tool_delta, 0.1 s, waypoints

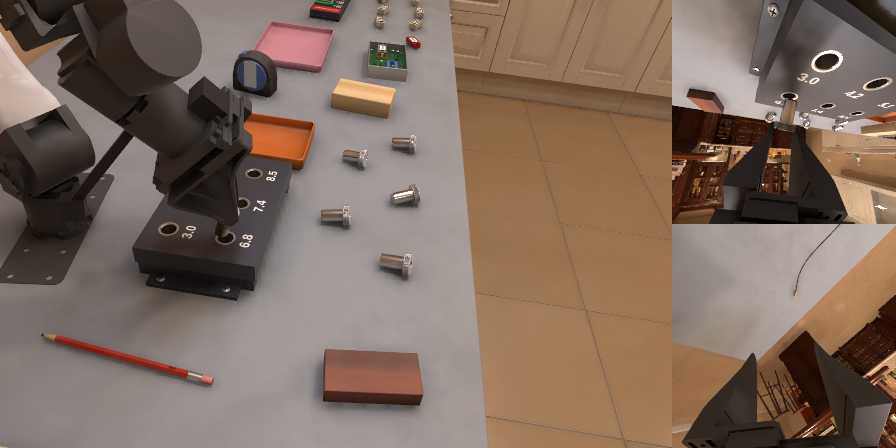R -12 303 -126, 54 83 10, 48 -41 77, 75. L -83 352 420, 68 71 15, -13 -9 99, 25. Camera 437, 6 65 75, 100 -9 0

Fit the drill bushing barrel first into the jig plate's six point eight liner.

R500500500 L505501505498499499490
